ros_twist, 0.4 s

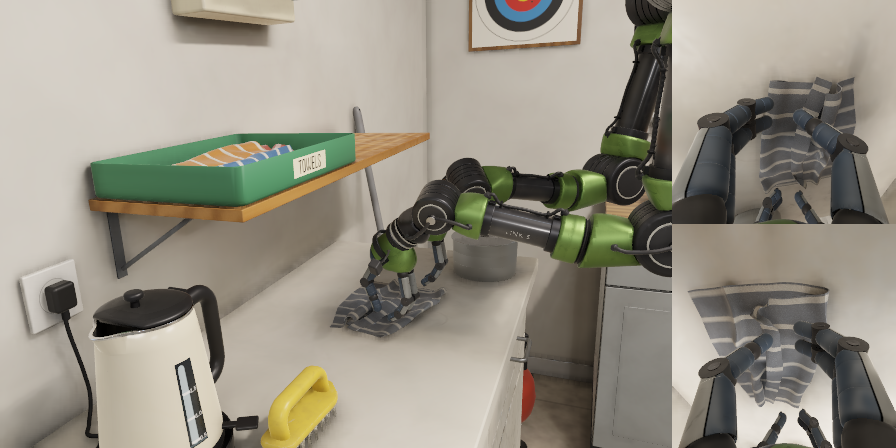R 520 68 55, 16 0 -99, -99 2 -16, 22, tips 0 -21 145, 12 19 146, -12 19 146. L 526 246 51, 16 -3 -99, 97 -16 17, 21, tips 0 19 145, 12 -19 146, -12 -20 146. Base. Camera 162 1137 482, 44 -86 -26, -89 -45 -5

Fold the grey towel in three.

right_twist: {linear: {x: 0.002, y: 0.012, z: 0.000}, angular: {x: -0.01, y: -0.03, z: -0.06}}
right_gripper: {position: 0.000}
right_thumb: {thumb_x: 0.000, thumb_y: 0.025, thumb_z: -0.006}
right_index: {index_x: 0.000, index_y: -0.022, index_z: -0.004}
right_middle: {middle_x: 0.000, middle_y: -0.022, middle_z: -0.004}
left_twist: {linear: {x: 0.015, y: -0.003, z: 0.001}, angular: {x: -0.01, y: -0.02, z: -0.07}}
left_gripper: {position: 0.002}
left_thumb: {thumb_x: 0.000, thumb_y: -0.012, thumb_z: -0.004}
left_index: {index_x: 0.000, index_y: 0.009, index_z: -0.003}
left_middle: {middle_x: 0.000, middle_y: 0.012, middle_z: -0.003}
cmd_vel: {linear: {x: 0.000, y: 0.000}, angular: {z: 0.000}}
